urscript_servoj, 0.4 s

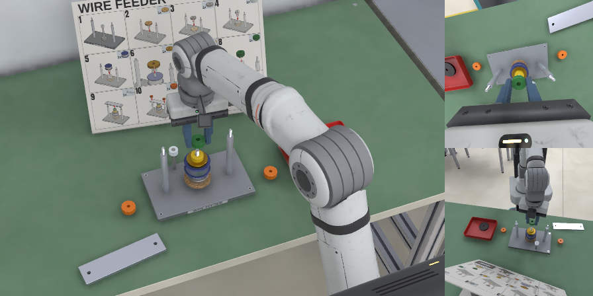R joints 3 20 87 0 74 -162, 593 -28 1011, -1 0 -100, 35 94 0, 29. Torso joints 371. Camera -191 506 2099, 52 -39 -76, -59 -81 2
servoj([0.0511, 0.3417, 1.5219, -0.0017, 1.2862, -2.8315])
rq_move(188)
set_torso([0.371])

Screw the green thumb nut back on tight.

servoj([0.0555, 0.3658, 1.5316, -0.0027, 1.2465, -2.9095])
rq_move(255)
